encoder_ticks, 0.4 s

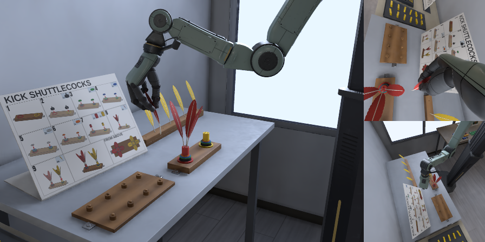R joints -53 21 94 8 -99 -28, 371 447 1031, -2 -33 -94, 11 94 -33, 0, tips 19 47 149, 31 63 150, 8 67 150, -13 49 75. Torso joints 832. Base. Camera -632 945 1344, 81 -49 -31, -52 -85 1
1440,2283,3119,2138,926,1729,0,19,47,149,31,63,150,8,67,150,-13,49,75,832,0,0,2048

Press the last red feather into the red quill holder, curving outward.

1389,2249,3168,2178,901,1610,0,20,49,148,31,61,150,8,66,149,-13,49,75,832,0,0,2048
